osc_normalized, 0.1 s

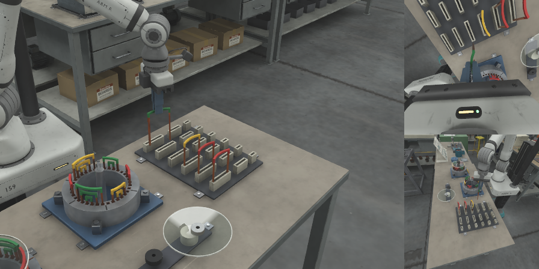R 375 328 1061, 0 1 -100, 97 -24 0, 4. Camera 1246 -345 1675, -60 59 -54, 68 73 3

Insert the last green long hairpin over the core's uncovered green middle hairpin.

[-0.003, -0.088, 0.028, 0.002, 0.011, -0.106, 1.00]
